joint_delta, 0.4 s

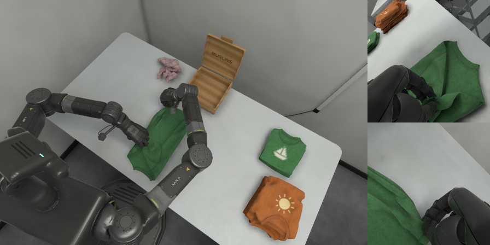R joints 80 24 -72 57 101 -67 -59, 620 -99 34, 0 -1 -100, 14 99 -1, 0, tips 16 47 121, 20 59 126, 5 55 125, -12 51 122, -28 53 109. L joints 81 25 -86 108 86 -57 -21, 375 -50 50, -1 1 -100, 17 99 1, 0, tips 17 -45 122, 22 -59 126, 5 -59 125, -13 -52 122, -28 -54 109. Torso joints 186. Base. Camera 132 -381 1072, 38 15 -91, 36 -93 -1

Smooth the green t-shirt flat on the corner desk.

R490510504498502501485500t503521489i500480492m500492496r500500500l500500500 L491469485478476515512500t502477489i497518493m500509496r500500500l500499500 B500500500
